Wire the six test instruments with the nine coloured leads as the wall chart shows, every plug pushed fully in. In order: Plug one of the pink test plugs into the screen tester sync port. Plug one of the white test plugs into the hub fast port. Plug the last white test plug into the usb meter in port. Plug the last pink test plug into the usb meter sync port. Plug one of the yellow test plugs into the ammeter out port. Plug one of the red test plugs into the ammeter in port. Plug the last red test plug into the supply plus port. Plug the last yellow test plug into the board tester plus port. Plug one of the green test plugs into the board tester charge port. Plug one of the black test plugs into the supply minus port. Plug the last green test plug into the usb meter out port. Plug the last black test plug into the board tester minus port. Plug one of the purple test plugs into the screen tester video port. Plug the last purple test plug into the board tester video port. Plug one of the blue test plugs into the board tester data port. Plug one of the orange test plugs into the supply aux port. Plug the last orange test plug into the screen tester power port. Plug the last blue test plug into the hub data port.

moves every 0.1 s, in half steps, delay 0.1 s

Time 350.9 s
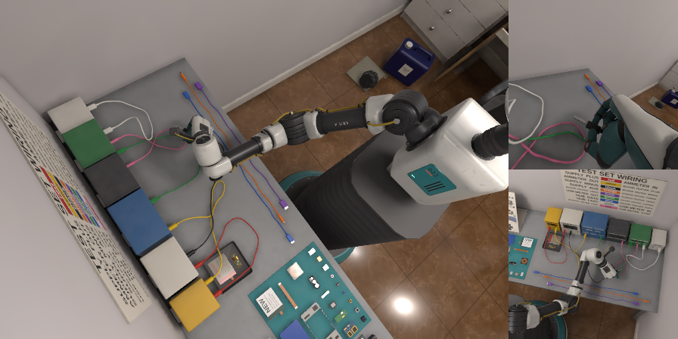C569 R494768362459591509521500598001t518535605i518558608m507545562r490543556l478542551e583733360

R508496418500460500500
R508498418500460500500m500500501
R510496420500458502500
R508496420500458502500
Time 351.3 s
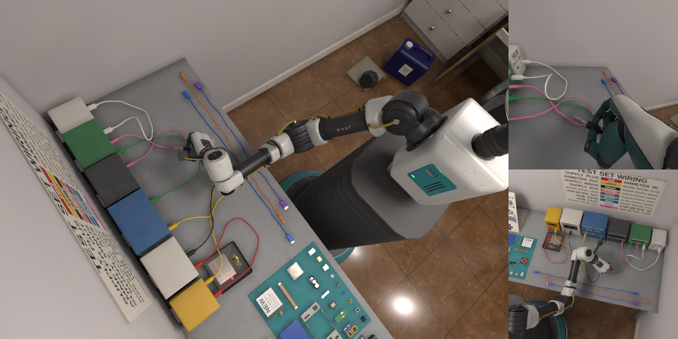C569 R495768345458591498494499600002t518534606i518558608m507546562r490543556l478542551e588738355

R508496420500460500500
R508496418500460500500
R508498418498460500500
R508498418498458502500
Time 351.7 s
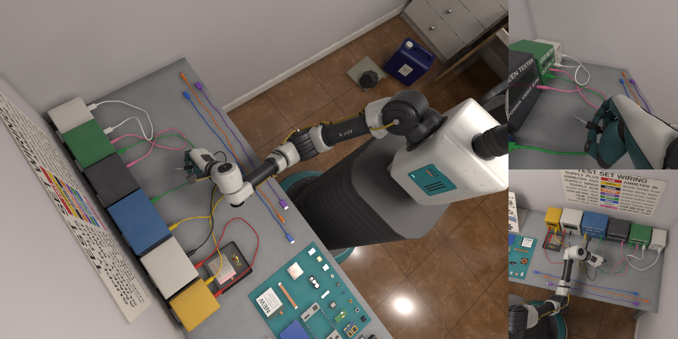C569 R497768328460591487466499594002t518534606i518558608m507546563r490543556l478542551e593742350

R508500418500458502500
R508504418500460500500
R507506426500464500500t502506497
R506508440498472500500
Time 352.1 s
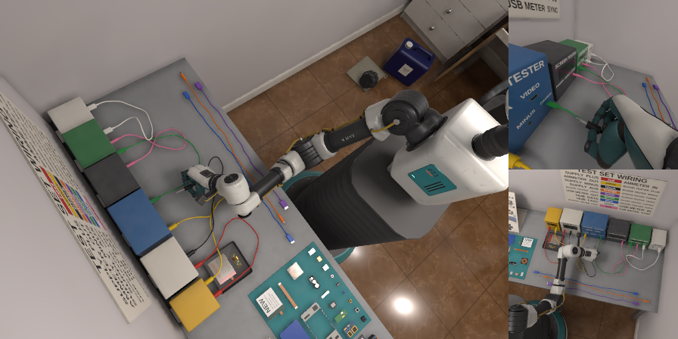C569 R498769312466591476441500581002t518534606i518558608m507546563r490543556l478542551e597744343

R505506464498482502500
hold
hold
R504496501500500500500
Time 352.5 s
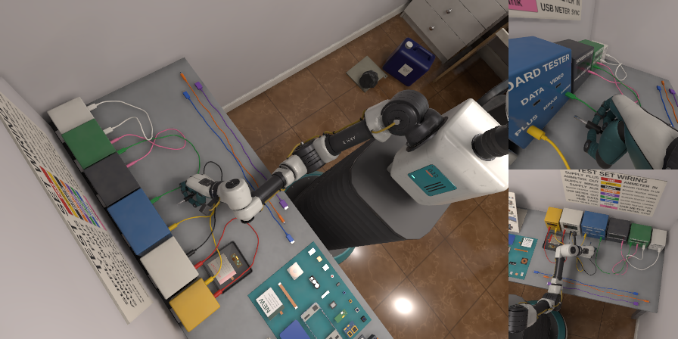C569 R498771305468591472433500574002t519534606i518558608m507546563r490543556l478542551e599745340

hold
R502496500
hold
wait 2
R478512485500504500500
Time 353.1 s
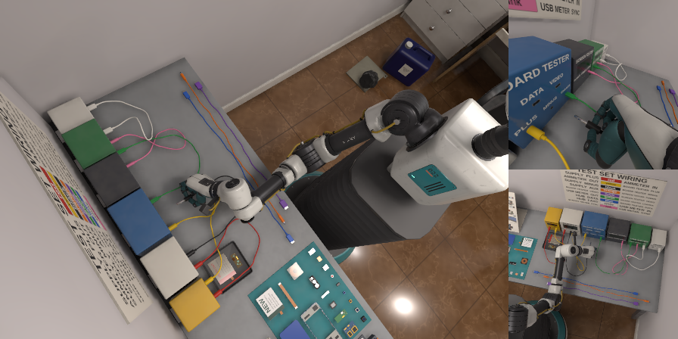C569 R498771305469591472433500574002t519534606i518558608m507546563r490543556l478542551e599745340

R457526471500506500500
R449528461
R454520466t501508496i502491494
R467508473500502502500t501510495i502489493
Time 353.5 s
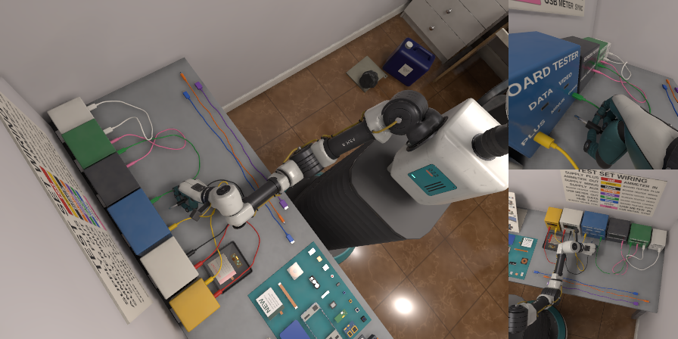C569 R491775301468591473435500576002t519534606i518558608m507546563r490543556l478542551e594741333

R481498484t501512494i502488492
R490494490t501511495i502489493
R493496493t501506498i501493496m500500499
R493494495
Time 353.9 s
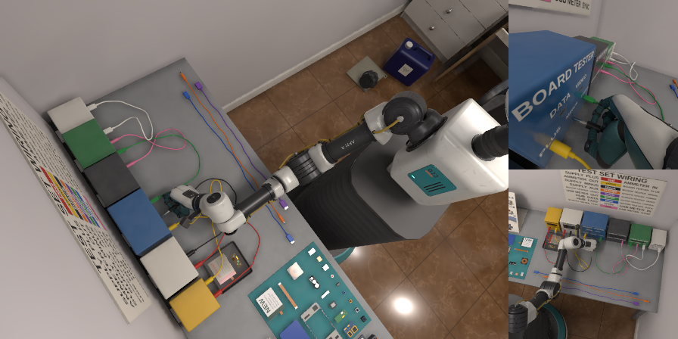C569 R486777297468591473436500576001t518535605i521558607m507546563r490543556l478542551e590737327

R495494495500502500500
Rm500500501
R500496498
hold
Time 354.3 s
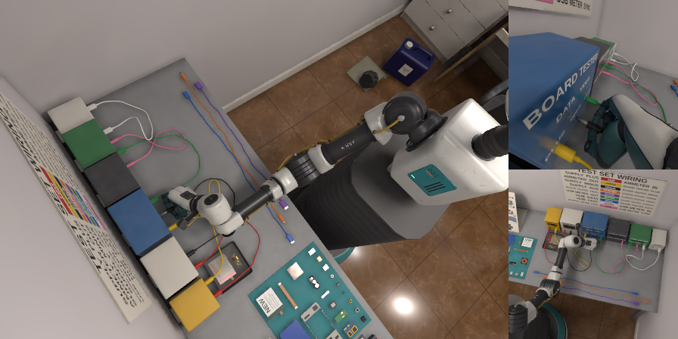C569 R484776296467591473436500577002t518534606i519558607m507546562r490543556l478542551e589735326

hold
hold
R498494500500504500500
R494492499500510500500
R491490496
